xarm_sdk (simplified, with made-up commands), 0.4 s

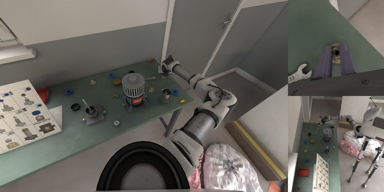R 936 -177 29, 57 -7 -82, -11 -99 1, 14. Base. Camera 246 -1 597, 63 -1 -77, -2 -100 0
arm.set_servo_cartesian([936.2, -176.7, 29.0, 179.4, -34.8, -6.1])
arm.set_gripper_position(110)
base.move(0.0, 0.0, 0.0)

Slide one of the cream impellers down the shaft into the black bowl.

arm.set_servo_cartesian([915.9, -161.9, 74.7, 179.4, -34.8, -4.7])
arm.set_gripper_position(0)
base.move(-0.1, 0.2, 0.0)
